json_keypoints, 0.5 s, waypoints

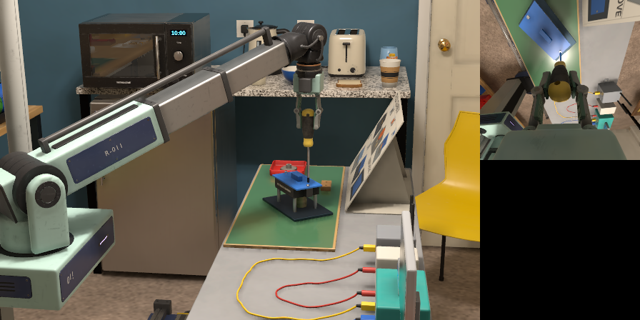R 577 577 271, -1 1 -100, 99 -13 -1, 32. Base. Camera 763 -1479 779, -17 94 -28, 98 17 -2
{"arm": {"points": [577.8, 575.5, 390.6, 551.1, 580.0, 270.8, 603.0, 573.2, 270.4]}, "base": [0.0, 0.0, 0.000]}

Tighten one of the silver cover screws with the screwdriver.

{"arm": {"points": [578.8, 577.9, 392.6, 573.9, 568.2, 272.6, 581.4, 586.8, 272.5]}}
